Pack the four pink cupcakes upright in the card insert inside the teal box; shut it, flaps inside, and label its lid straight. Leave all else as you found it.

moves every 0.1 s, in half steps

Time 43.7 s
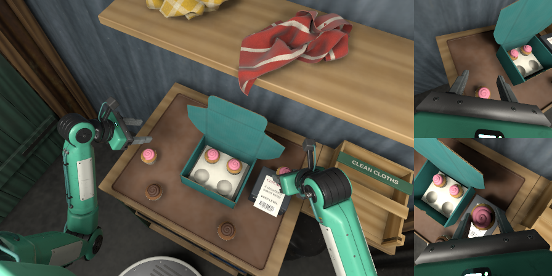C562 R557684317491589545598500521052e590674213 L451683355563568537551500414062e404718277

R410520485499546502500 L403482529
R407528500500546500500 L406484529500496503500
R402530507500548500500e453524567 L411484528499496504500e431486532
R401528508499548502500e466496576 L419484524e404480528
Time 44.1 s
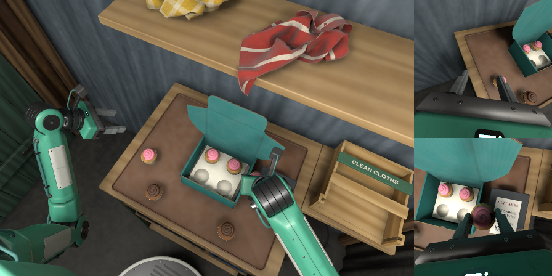C562 R536690316507589545599500485052e581681223 L431680362560570538553500415062e392715285

R408524506499548502500e474478582 L440488516499498502500e421482518
R417522503500544500500e474470582 L461492509e445486508
R440516499500534500500e478470565 L483494503e468492504
R461510499499522502500e488474545 L496496499
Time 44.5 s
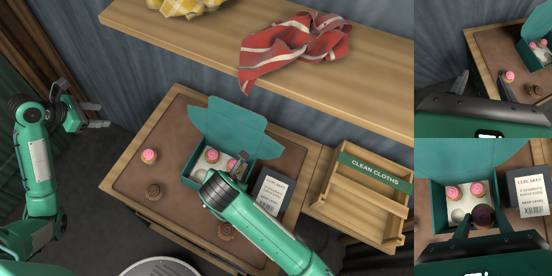C562 R518695317522589541589499454052e575676240 L421679365560571538554500416062e378712287

R481504499499512502500e495484524
R495500497
hold
hold
hold
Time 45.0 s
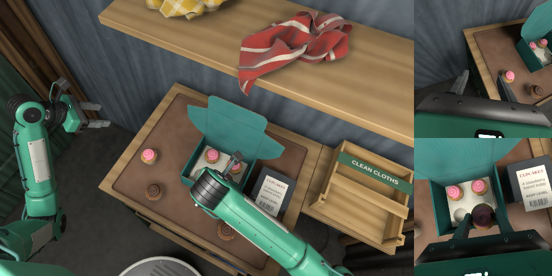C562 R516695317523589539586500450052e574674243 L421679365560571538554500416062e378712287

hold
hold
R502498497 L502498497
hold
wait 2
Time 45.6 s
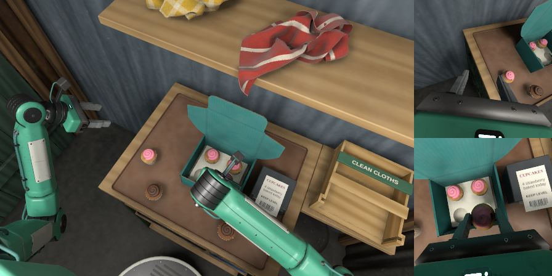C562 R516695317523589539586500450052e574674243 L422679365560571538554500416062e378712287

R503504502e506494499
R505510506e512486501
R507522507e514480500
R509534509e517476500
